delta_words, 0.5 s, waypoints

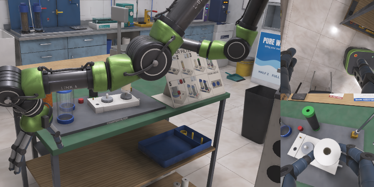R -43 420 1350, -49 80 35, 60 1 80, 41, tips 0 -29 145, 12 29 147, -12 29 147. L -264 469 683, -4 100 -1, 58 3 81, 126, tips 0 75 145, 12 -74 147, -12 -74 147. Base. Camera 605, 2 37 93, 100 -4 0

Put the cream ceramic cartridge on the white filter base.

R down 3 near 1 tipaway 0 close 15t500511498i500490498m500490498 L right 0 tipaway 0 B500500500
